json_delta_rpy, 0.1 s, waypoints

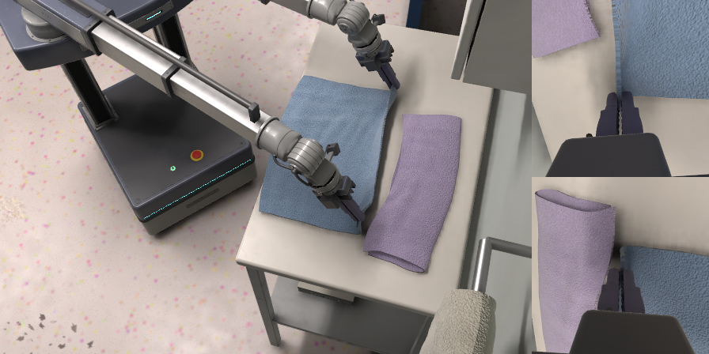R 941 208 841, 36 32 -88, -66 -58 -48, 3. L 683 501 841, 36 31 -88, -65 -59 -48, 3. Camera 1419 -190 2105, -47 19 -86, 51 86 -9

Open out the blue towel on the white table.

{"right": {"position": {"x": 3.5, "y": 2.5, "z": 0.3}, "rotation": {"roll": -0.3, "pitch": 0.6, "yaw": 0.1}, "grip": 0.00}, "left": {"position": {"x": 3.5, "y": 3.5, "z": 0.3}, "rotation": {"roll": -0.1, "pitch": 0.5, "yaw": -0.4}, "grip": 0.00}}
